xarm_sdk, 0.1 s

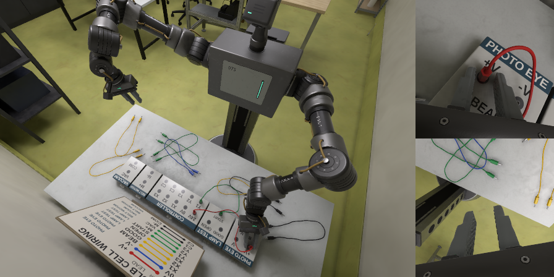R 406 -396 332, -19 21 -96, 50 -82 -27, 26. L 661 297 70, 65 27 -71, 39 -92 1, 26. Base. Camera 787 137 946, -49 -22 -84, -45 89 3
right.set_servo_cartesian([406.4, -395.7, 332.5, -164.1, 2.8, 32.0])
right.set_gripper_position(197)
left.set_servo_cartesian([660.6, 297.1, 70.1, 179.4, -44.8, 23.4])
left.set_gripper_position(198)
base.move(0.0, 0.0, 0.0)

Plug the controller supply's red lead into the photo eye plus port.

right.set_servo_cartesian([406.3, -394.5, 331.8, -164.0, 2.6, 32.2])
left.set_servo_cartesian([659.9, 297.2, 71.3, 179.4, -44.7, 23.5])
left.set_gripper_position(205)
